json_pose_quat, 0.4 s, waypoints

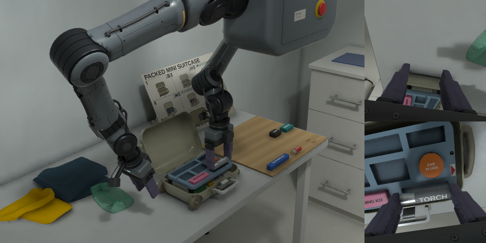R 188 29 99, 0 0 -100, 3 -100 0, 79. L 208 329 117, 1 -37 -93, 100 3 0, 50. Base. Camera -732 1076 877, 66 -63 -41, -70 -71 -4
{"right": {"position": [0.188, 0.029, 0.099], "rotation": [0.000, 1.000, 0.015, -0.001], "gripper": 0.079}, "left": {"position": [0.208, 0.329, 0.117], "rotation": [0.135, 0.682, 0.706, -0.133], "gripper": 0.050}, "base": [0.000, 0.000, 0.000]}

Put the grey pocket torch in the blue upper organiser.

{"right": {"position": [0.189, 0.029, 0.086], "rotation": [0.003, 1.000, 0.014, 0.002], "gripper": 0.094}, "left": {"position": [0.208, 0.328, 0.117]}, "base": [0.000, 0.000, -0.001]}
